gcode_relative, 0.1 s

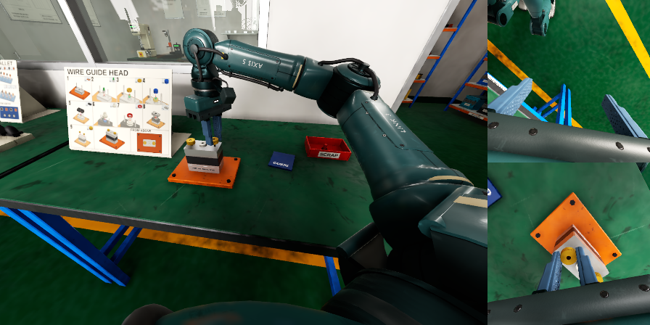R 505 -157 123, 0 0 -100, -42 91 0, 23. L 264 387 240, 0 0 -100, 0 100 0, 110. Base. Head -28 37. Camera 106 -41 345, 71 -37 -60, -47 -88 0

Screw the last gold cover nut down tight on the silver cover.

T1 G91 G1 X-0.3 Y-0.5 Z-2.6 A0.0 B0.0 C0.0 S0.1
